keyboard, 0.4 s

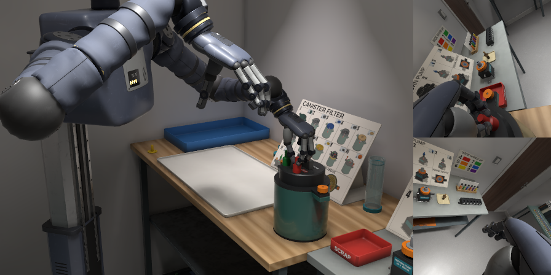R 44 216 864, 0 100 0, 95 0 -31, 96, tips 15 -12 123, 21 106 124, 4 106 125, -13 107 122, -28 104 102. L 251 488 1295, 3 100 -4, -75 5 66, 5, tips 15 -35 124, 23 -54 124, 5 -55 122, -10 -43 56, -22 -42 51. Base. Camera 1578, 0 31 95, 100 1 0

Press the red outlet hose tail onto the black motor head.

L> a1 f3 x5
